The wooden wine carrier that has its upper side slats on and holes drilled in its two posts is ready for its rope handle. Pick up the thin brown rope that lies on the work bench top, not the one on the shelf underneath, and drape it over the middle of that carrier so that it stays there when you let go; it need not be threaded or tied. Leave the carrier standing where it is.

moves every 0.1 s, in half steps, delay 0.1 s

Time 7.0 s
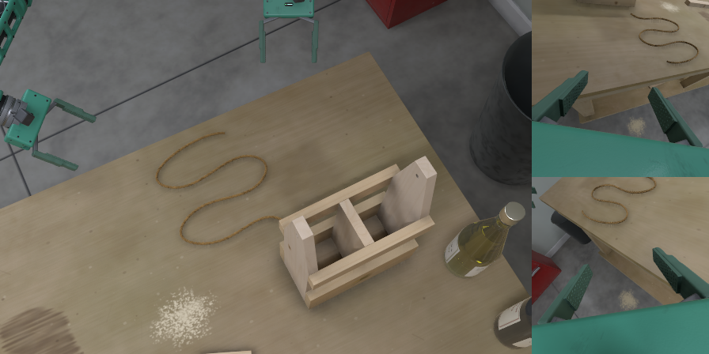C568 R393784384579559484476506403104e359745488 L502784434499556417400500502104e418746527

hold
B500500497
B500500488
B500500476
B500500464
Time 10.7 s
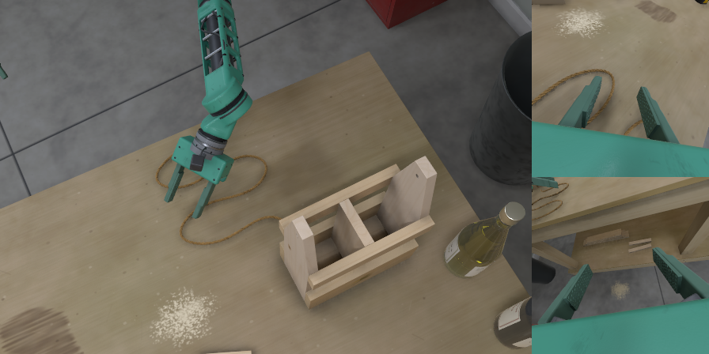C568 R330784418547559434416506446104e376745517 L446791345459559430414500550050e459756483

L501504486500496500500
L502502496500498500500
hold
hold
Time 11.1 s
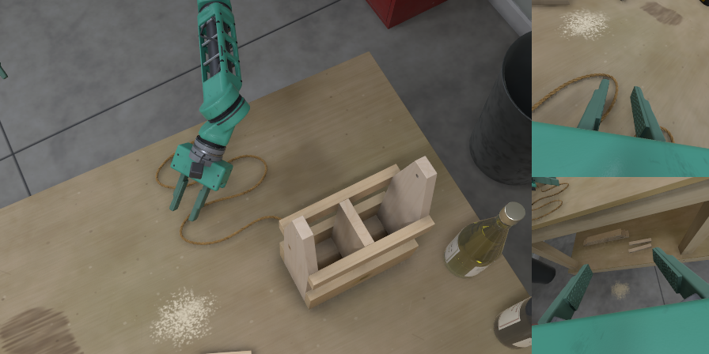C568 R330784418547559434416506446104e376745517 L446791344460559430413500549036e459756482

hold
L495514492
L491528485
L493534485
L495530492
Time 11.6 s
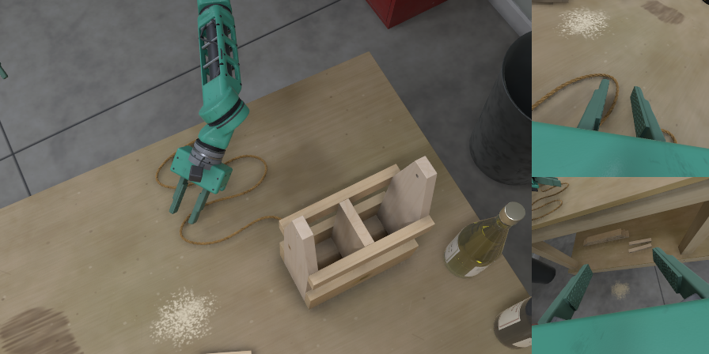C568 R330784418547559434416506446104e376745517 L445795342460560430413500549036e460757480

L498522498
L500514500
L500506500
L500504500
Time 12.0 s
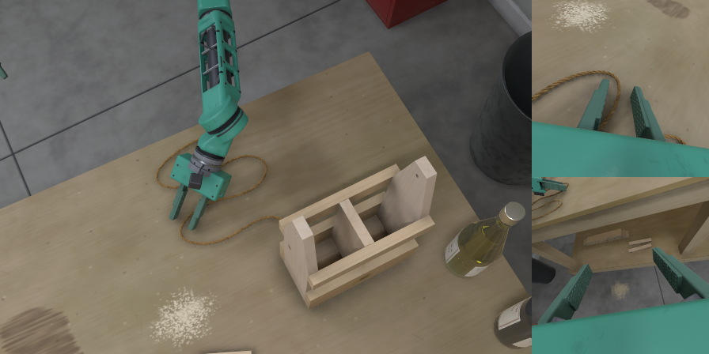C568 R330784418547559434416506446104e376745517 L444798341460559430413500549036e460757480

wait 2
L500504500500500500490
L500504500500500500490
L500504500502500500490
hold
L500504500500500500469
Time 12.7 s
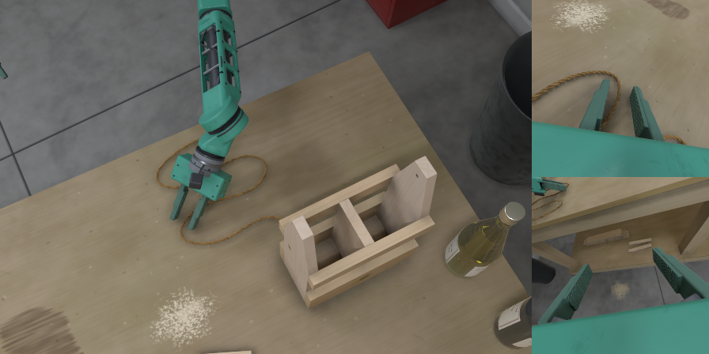C568 R330784418547559434416506446104e376745517 L445799341460559430413500549027e460757479

L498502502
hold
hold
hold
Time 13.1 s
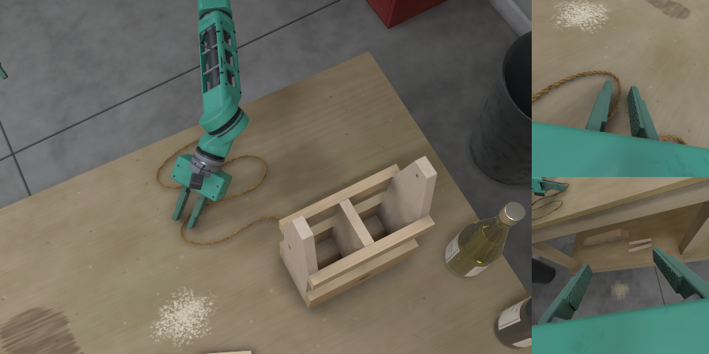C568 R330784418547559434416506446104e375745517 L445799341460559430413500549023e460757480

hold
hold
hold
hold
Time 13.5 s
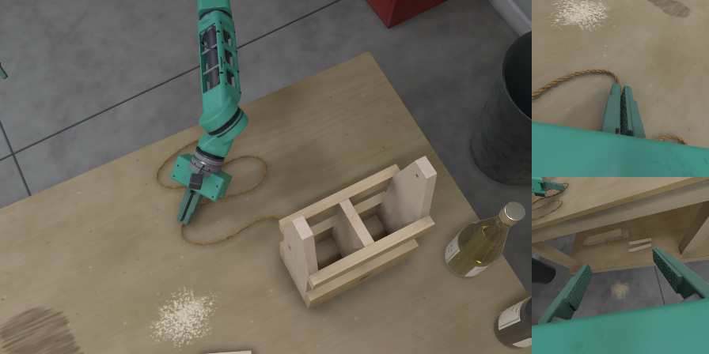C568 R330784418547559434416506446104e375745517 L444799341460559430413500549004e460757480

hold
L500492498500500498500
L502476498
L502454496498502496500
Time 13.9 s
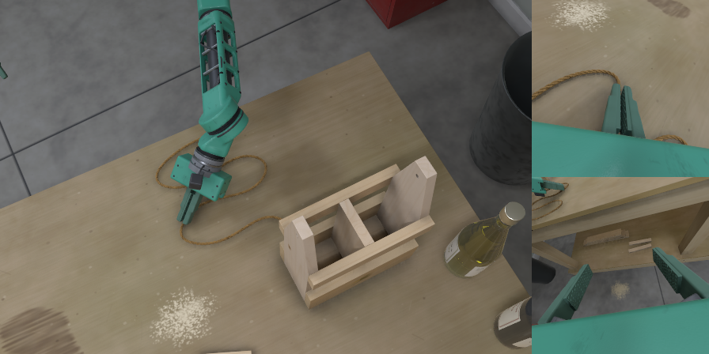C568 R330784418547559434416506446104e375745517 L444798341461559430413501549003e460757479

L504436496495506494500
L505416491493508489500
L507400489490512483500
L509390485488514479500
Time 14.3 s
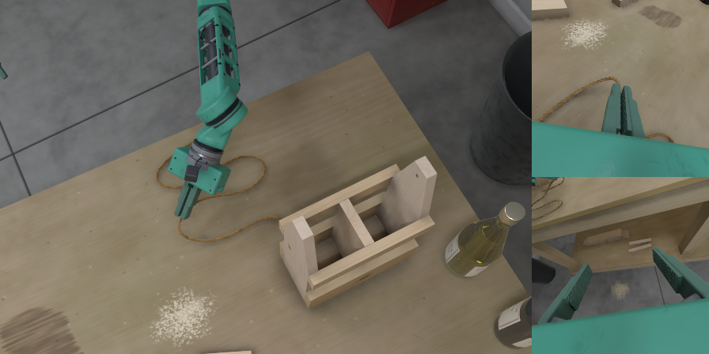C568 R330784418547559434416506445104e375745517 L445784340461559429415507552003e460756478

L510384483488516477500
L510384481488516475500
L512386479485516473500
L514388479485514473500e507496443
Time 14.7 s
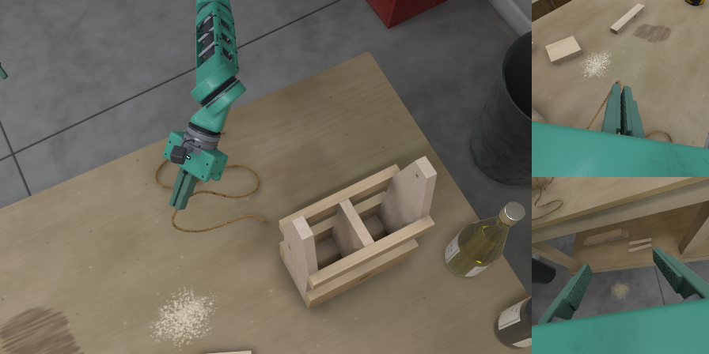C568 R330784418547559434416506445104e375745517 L447761336464559428424526560003e461755469

L516390476485514473500e506492437
L518388472488512475500e507488427
L519388468488512475500
L521392468488510475500
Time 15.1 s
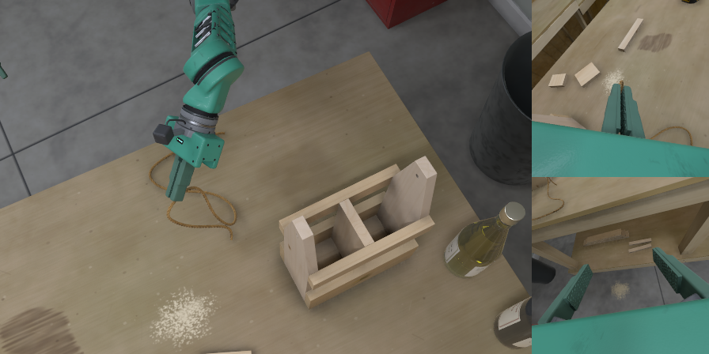C568 R330784418547559434416506446104e376745517 L451738331468559426437545563003e462752455

L523392468490510475500
L525392466490508477500
L527394461490508479500
L528396459490506479500
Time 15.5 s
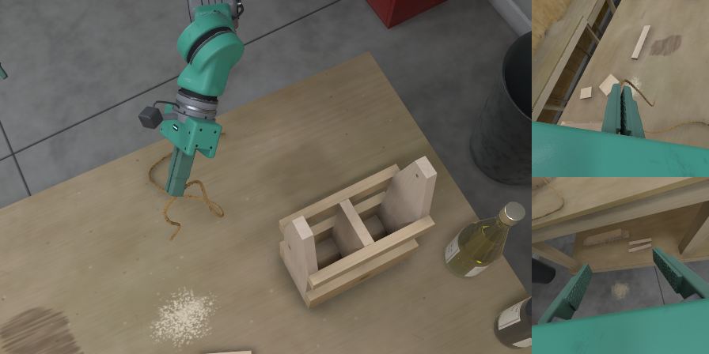C568 R330784418547559434416506446104e376745517 L456716324472558423450559563003e465744438

L528396459492504481500
L530396457493502485500e515436418
L532398455495502486500e517434418
L534400453495500490500
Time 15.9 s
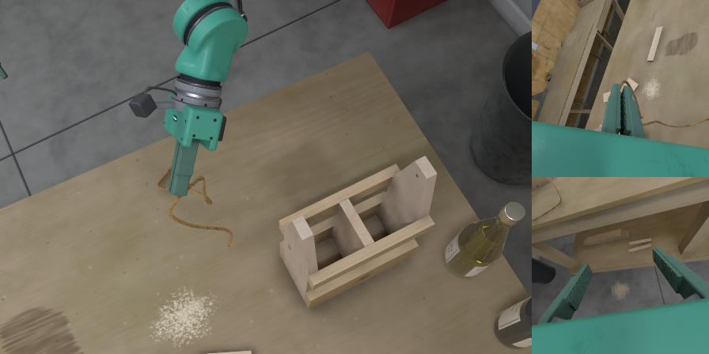C568 R330784418547559434416506446104e376745517 L462695316477557421460568561003e468731422

L534398451495498492500
L535402449495496494500
L535402449496494496500
L535402449496492500500
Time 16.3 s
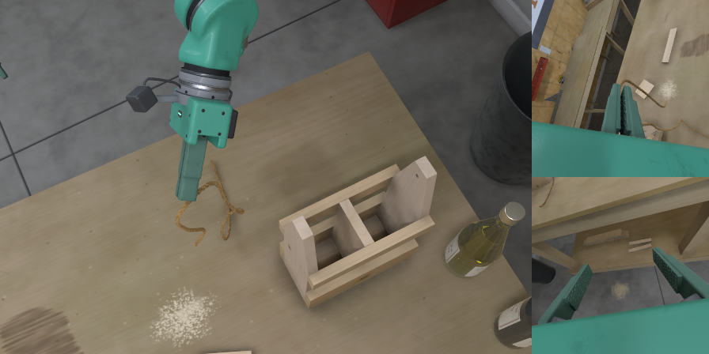C568 R330784418547559434416506446104e376745517 L468677307480557420463571560003e471718411

L537402448498492504500
L537402446499490506500
L537402446499490508500
L534410451497488508500
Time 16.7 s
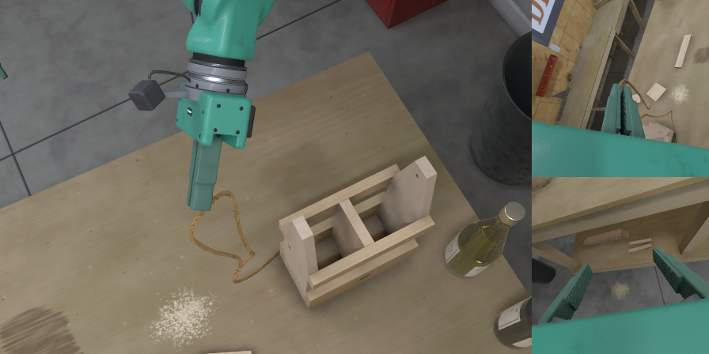C568 R330784418547558434416506446104e376745517 L476655295484556419458571557003e475693400

Re500502500 L532418455497488508500e514416473
Re500504500 L527434463499490508500e510430479
L521446470499492508500
L512466481499494506500
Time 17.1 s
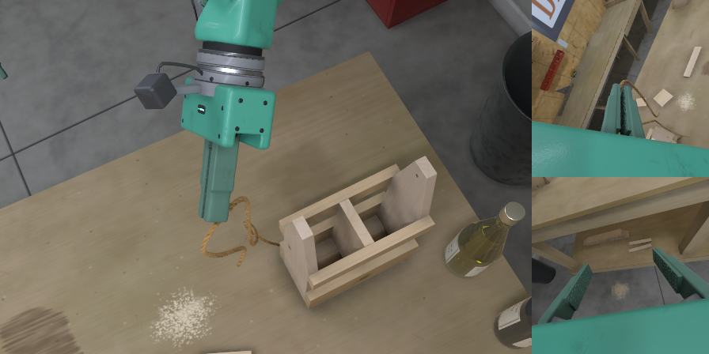C568 R330784418547558434416506446104e376745517 L482639287486555418450568554003e478677396

L505488489
hold
hold
hold
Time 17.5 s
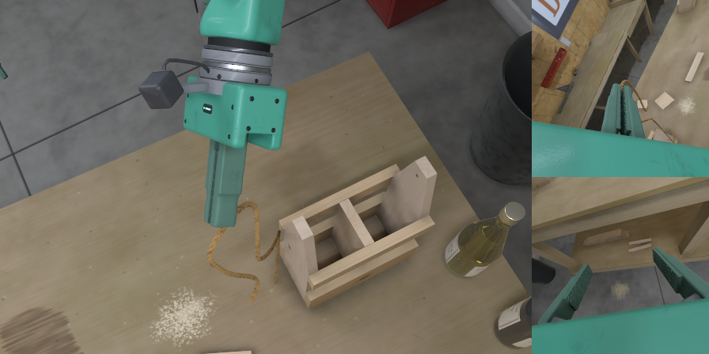C568 R330784418547559434416506446104e375745517 L484636285487554417448567552003e478675396

hold
hold
hold
hold
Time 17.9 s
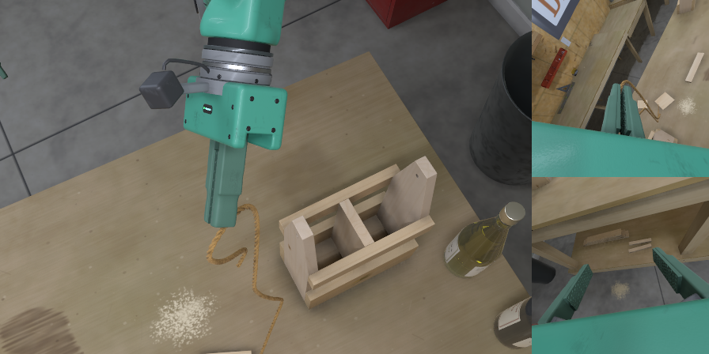C568 R330784418547559434416506446104e376745517 L484636285487554417448568552003e478675396

hold
hold
hold
hold
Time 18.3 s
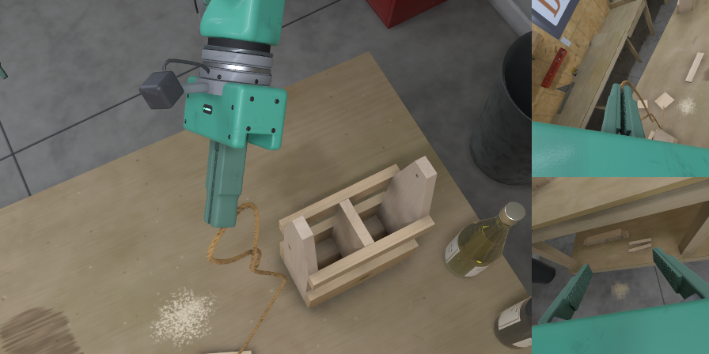C568 R330784418547559434416506446104e376745517 L484636285487554417448567552003e478675396

hold
hold
hold
hold
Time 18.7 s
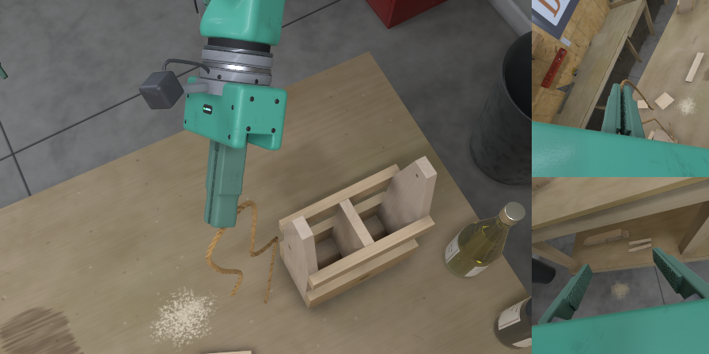C568 R330784418547559434416506446104e376745517 L484636285487554417448567552003e478675396

hold
hold
hold
hold
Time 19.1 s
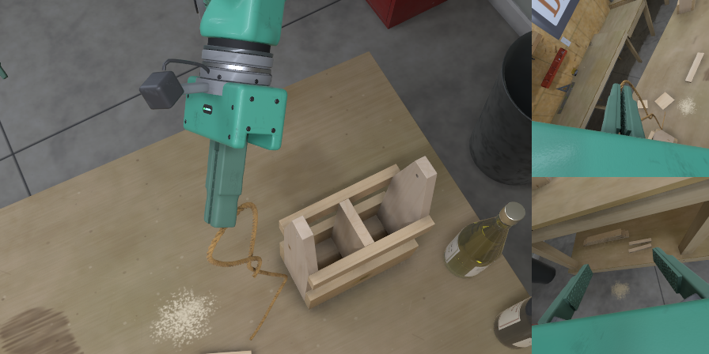C568 R330784418547559434416506446104e376745517 L484636285487554417448567552003e478675396

L521500486501494506500
L546500472501488510500
L575498459501480516500
L594496453500476520500
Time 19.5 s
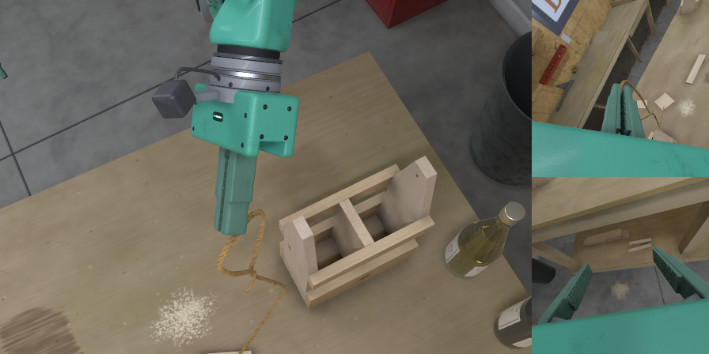C568 R330784418547559434416506445104e376745517 L488636283488554417443565551003e480673396

L607498460500474520500
L614498473498476518500
L614498496497480514500
L616500515499484512500
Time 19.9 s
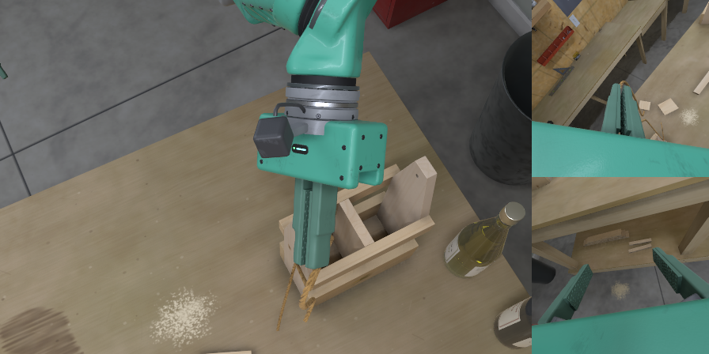C568 R330784418547558434416506445104e376745517 L511636275495553415426555539003e489662397

L612500536501486506500
L605502551500490502500
Re500498500 L586512566500498496500e544542520
Re500496500 L566524580501504490500e542566522
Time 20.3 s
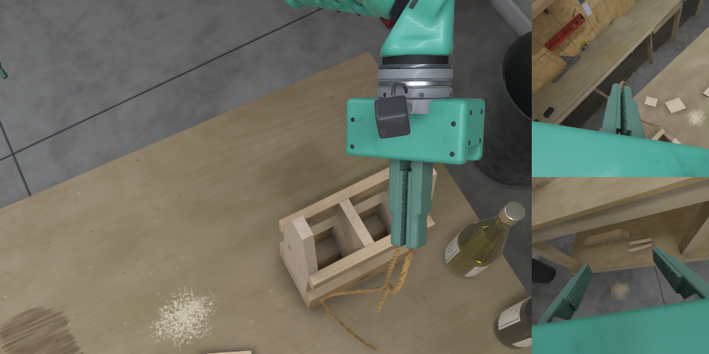C568 R330784418547559434416506446104e375745517 L533636283500553415421552532003e498664402

L527538592502514482500
L493546597504522476500
L469552595504526476500
L456554592504528476500
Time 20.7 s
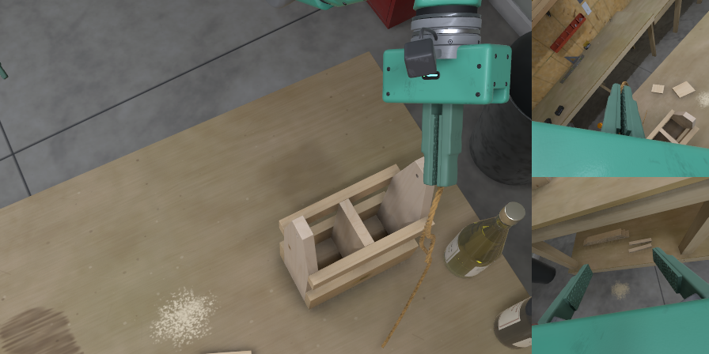C568 R330785418547559434416506446104e375745517 L538642299499553415430561538003e502678406

L450554591504530474500
L448554591504530474500
L450554589504530474500
L450554589503530472500
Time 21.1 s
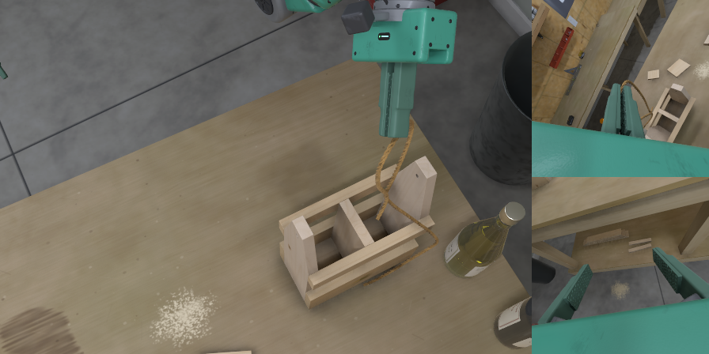C568 R330784418547559434416506446104e375745517 L527654320493555417454572552003e499700416

L452554587503530472500
Re500498500 L452556587501528472500e482564544
L456562584502526474500
L457570578502522478500
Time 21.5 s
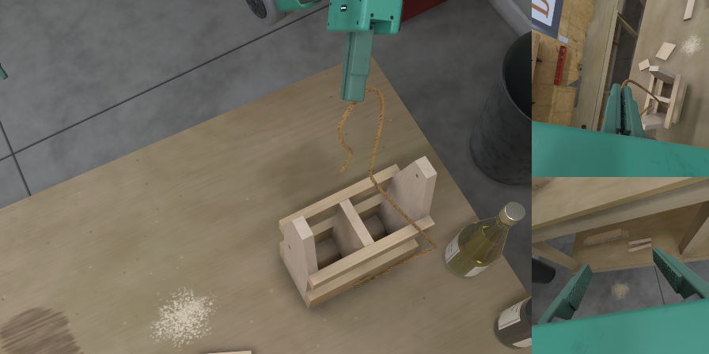C568 R330784418547559434416506446104e375744517 L519664336489557419476578558003e496710423

L462580572
L467592559504504500500
L476596542505492514500
L484596526508484523500
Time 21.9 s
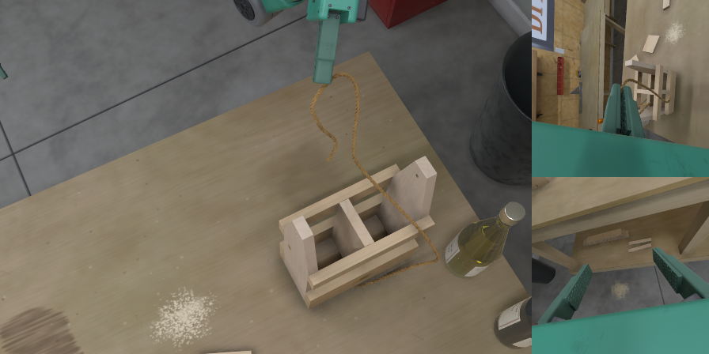C568 R330784418547559434416506446104e375744517 L511679350487558420489580560003e489725435

L491588513507480530500
L497582506507478531500
L500578502507478531500
L500578500507478530500
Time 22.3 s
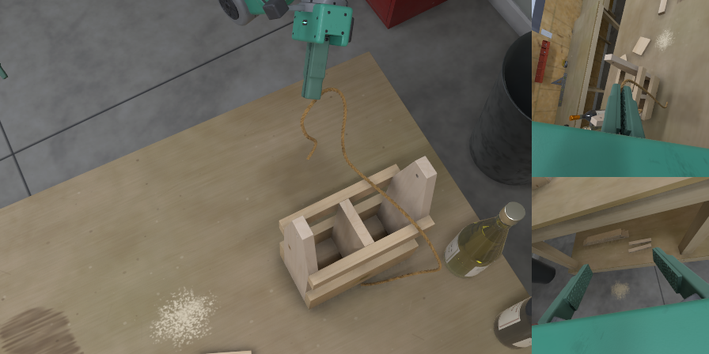C568 R330784418547559434416506446104e375744517 L509697354487559421466573560003e481737445

L502578500505476530500
L504580500505476532500
L506580499505476532500
L506580499505478530500
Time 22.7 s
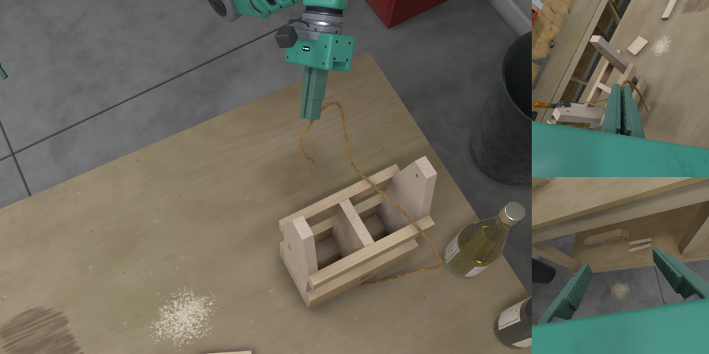C568 R330784418547559434416506446104e375744517 L510715354487560421440559554003e472745454

L506584497505476530500
L508590497505476530500
L510592495505476530500
L510590497505476530500
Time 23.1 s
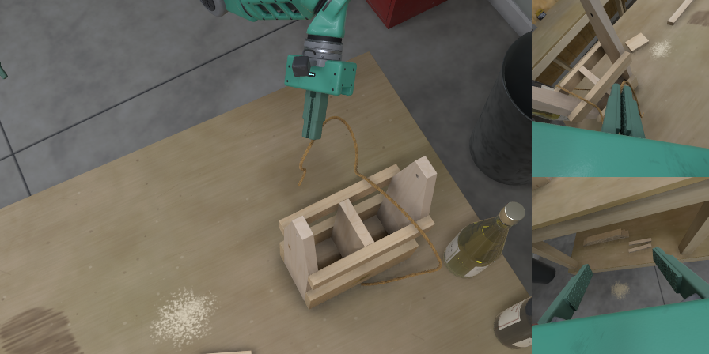C568 R330784418547559434416506446104e375744517 L511731354487559421423544545003e467749460

L508584497504478526500
L508574497504482522500
L506560497504486518500
L506542497501490512500
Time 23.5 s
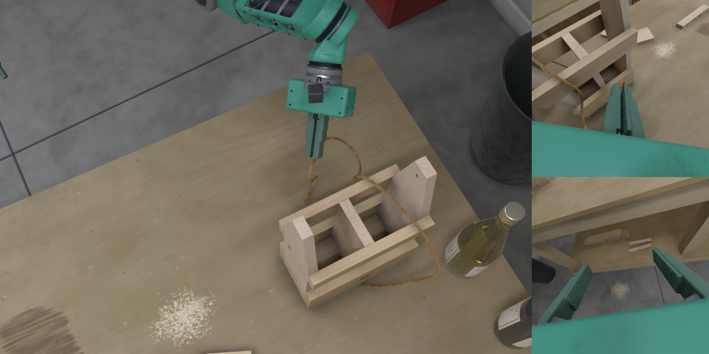C568 R330784418547559434416506446104e375744517 L512748353488560421410527534003e462751465

L504522500501494506500
hold
L500502500
hold
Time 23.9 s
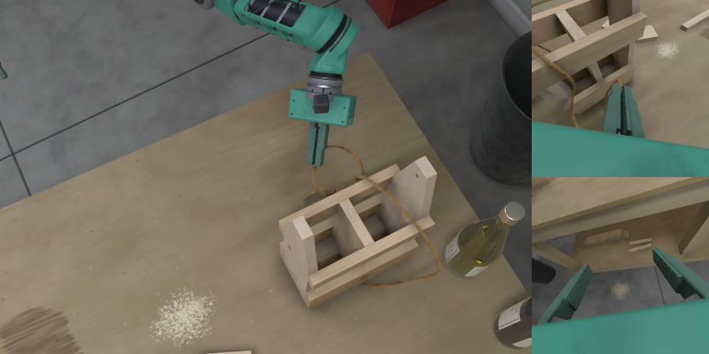C568 R330784418547559434416506446104e375744517 L513753353489559420407522530003e461752467

hold
hold
hold
hold
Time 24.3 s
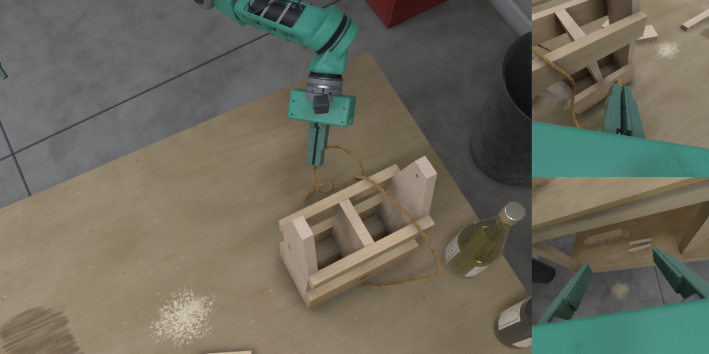C568 R330784418547559434416506446104e375744517 L513754353489560420407522530003e461752467

hold
L498476500499506494500
L496452502499512486500
L494424501496518478500
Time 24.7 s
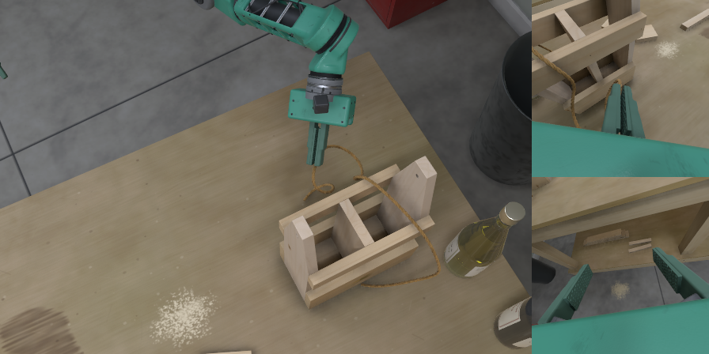C568 R330784418547559434416506446104e375744517 L513751353488559421408524532003e462751466

L492412501496520474500
L492406503495522470500
L492412503495524470500
L492416503495524470500
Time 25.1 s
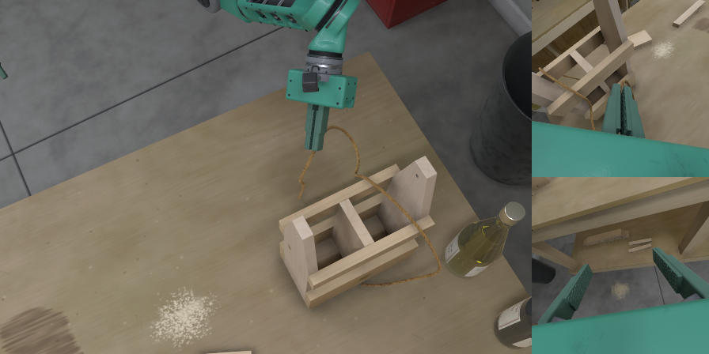C568 R330784418547559434416506445104e375744517 L512736353488560421418539542003e465749462

L492418501495524470500
L492420503495524470500
L492424503495524472500
L494426503495524472500e529476465
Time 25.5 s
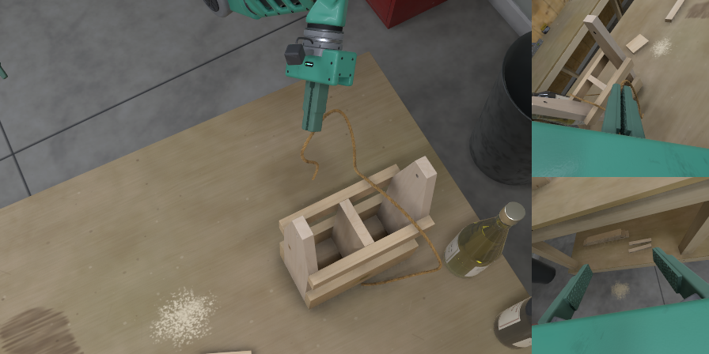C568 R330784418547559434416506445104e376744517 L510719354487560421436556553003e471745456

L494426503495522470500e531476463
L494428503495522470500
L494428501493524470500
L498428496493524470500
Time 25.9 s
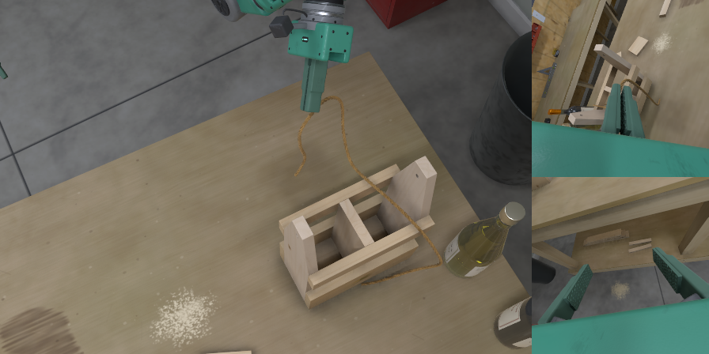C568 R330784418547559434416506445104e375744517 L509702354487560421462570560003e479738447

L499422492493522470500
L503414484495522472500
L508406473494520474500
L514402461494512482500e542430438
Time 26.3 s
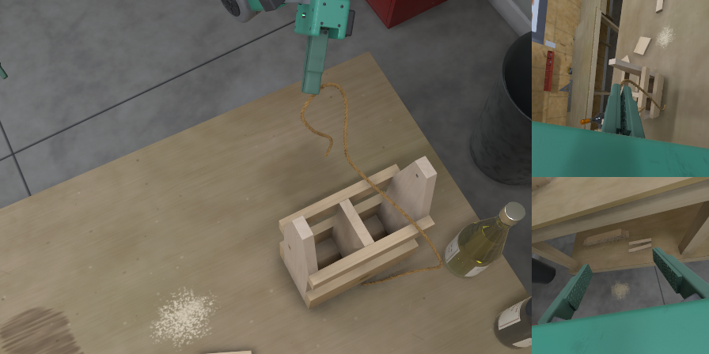C568 R330784418547559434416506445104e375744517 L509688353486560421484577561003e484730441

L519404450495504492500
L524410437498496504500
L528418429499490514500
L531428423500482524500
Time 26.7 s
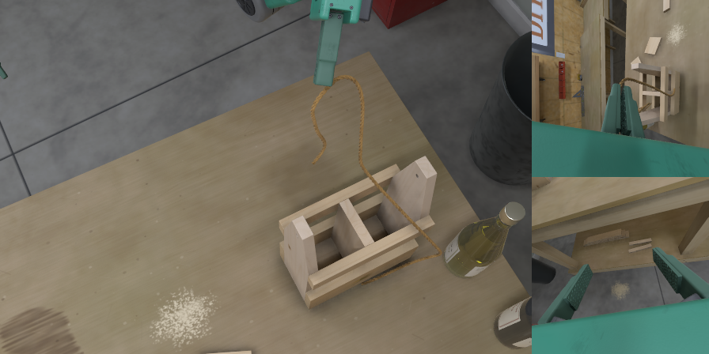C568 R330784418547558434416506445104e376744517 L513667341485559421491579561003e494709426

L535438420501478528500
L538446416501476530500
L540452414501476532500
L540456414501476532500
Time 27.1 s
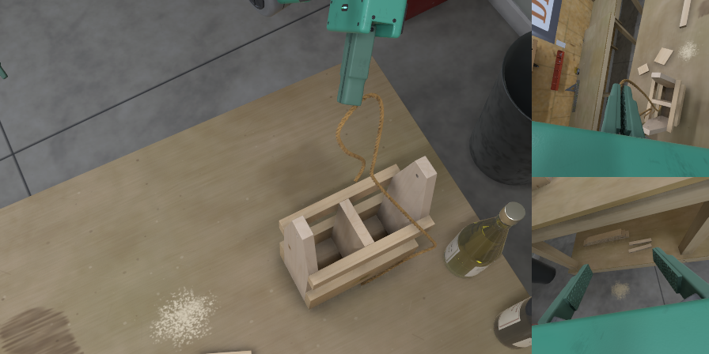C568 R330784418547558434416506445104e375744517 L520654325485558420468574559003e498694417

L538458416501476532500
L535462422501478528500
L532468431500480526500
L527474445500484520500
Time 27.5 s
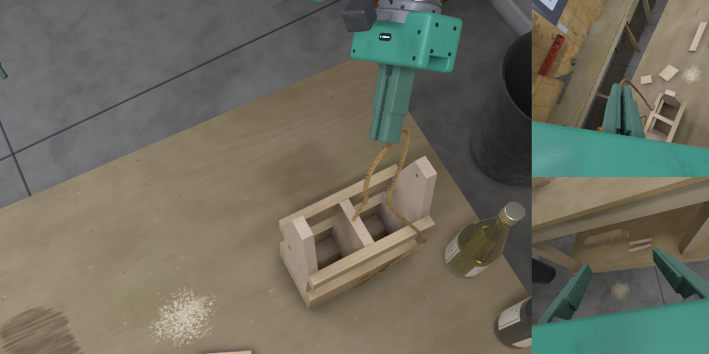C568 R330784418547558434416506445104e375744517 L527646309485556419445563554003e501679411

L524480456500486518500
L517486466499490514500
L514492475499492510500
L507496485
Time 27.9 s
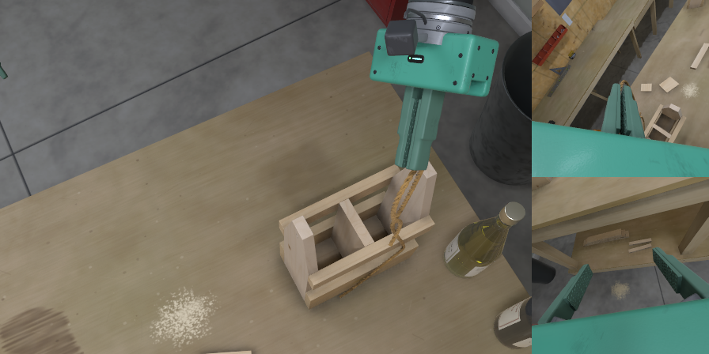C568 R330784418547559434416506445104e375744517 L531642301485555418434557550003e502673409

hold
hold
hold
hold
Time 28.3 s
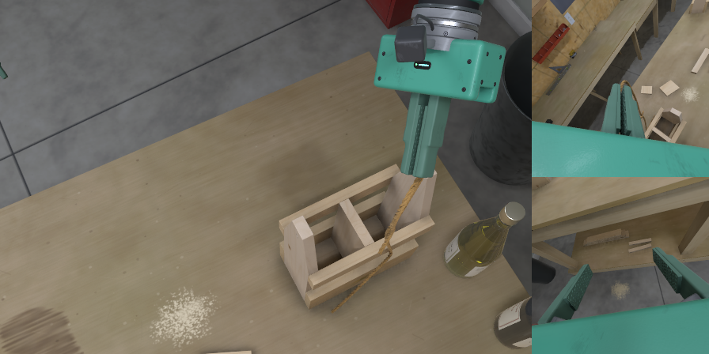C568 R330784418547559434416506445104e375744517 L532641300485554417432555548003e502672409

hold
hold
hold
hold
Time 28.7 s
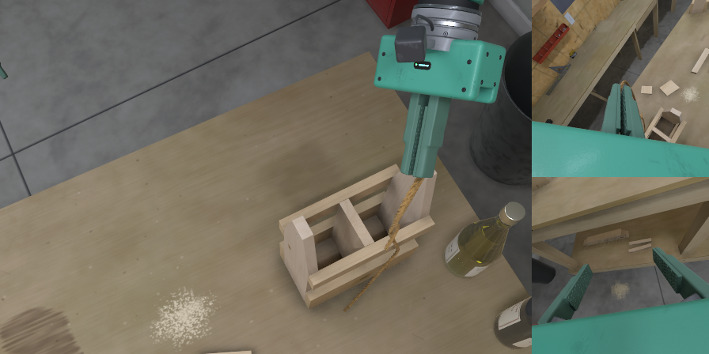C568 R330784418547559434416506446104e375744517 L532641300485554417432555548003e502672409

hold
hold
hold
hold
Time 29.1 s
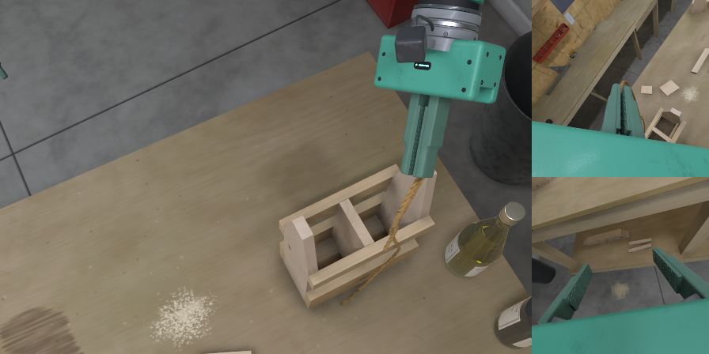C568 R330784418547559434416506446104e375744517 L532641299485554417432555548003e502672409

hold
L500502498
L493512491500500502500
L484522483500502504500e497518488
L476530480500502504500
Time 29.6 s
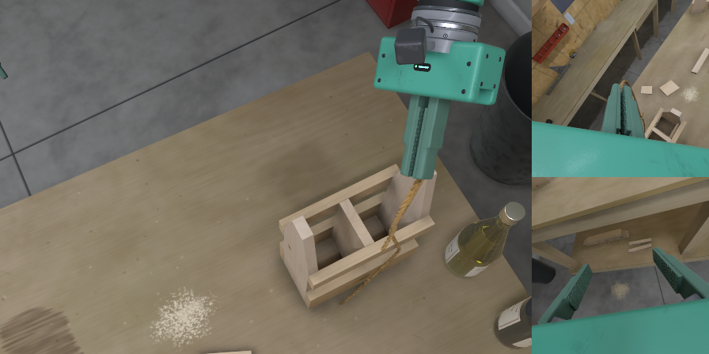C568 R330784418547559434416506446104e375744517 L531643298485554417432555549003e501673408

L474530482500502502500
L472532497500506498500
L469536515499510492500
L467534539499512486500
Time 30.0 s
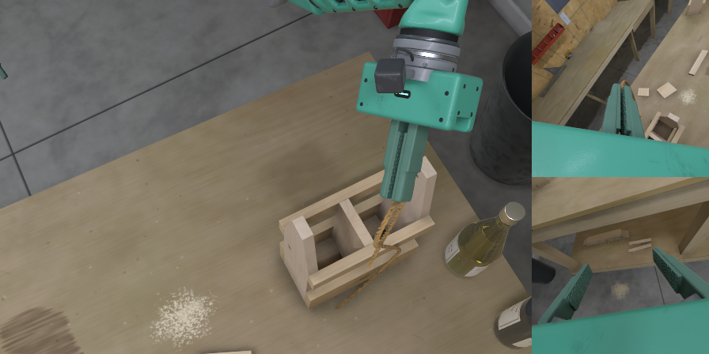C568 R330784418547559434416506446104e375744517 L526649296482554418433555551003e499681407

L467532559498516480500
L463532576498520474500
L460538588497522470500
L458540592497524468500
